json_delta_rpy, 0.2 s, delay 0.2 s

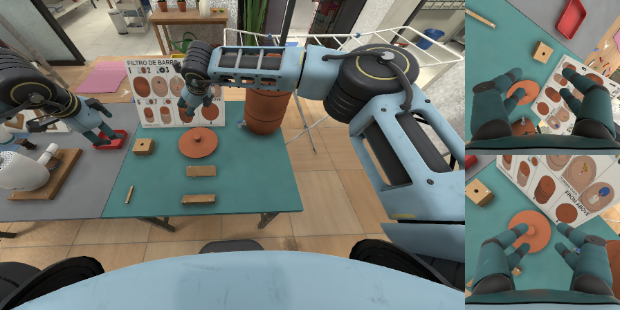R 580 105 232, 49 24 -84, 66 -73 17, 42, tips 18 -29 131, 19 29 131, -19 29 131, -19 -29 131. L 463 351 251, 41 12 -90, 78 46 42, 58, tips 19 37 131, 19 -38 131, -19 -37 131, -19 37 131. Base. Camera 124 -1 589, 55 -3 -83, -5 -100 0

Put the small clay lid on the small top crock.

{"right": {"position": {"x": -1.1, "y": 4.8, "z": -22.8}, "rotation": {"roll": 2.4, "pitch": 0.6, "yaw": -1.2}, "grip": 0.38}}
